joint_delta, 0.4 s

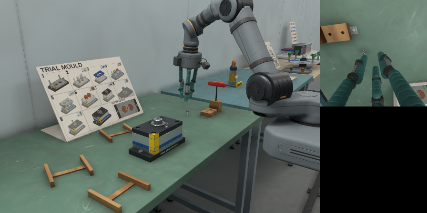R joints -45 65 27 87 -18 71 -77, 563 -27 104, 9 -1 -100, -59 80 -6, 30. Torso joints 696. Base. Camera -65 922 411, 60 -74 -30, -77 -63 -1

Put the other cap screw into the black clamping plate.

R575440589423469551532500
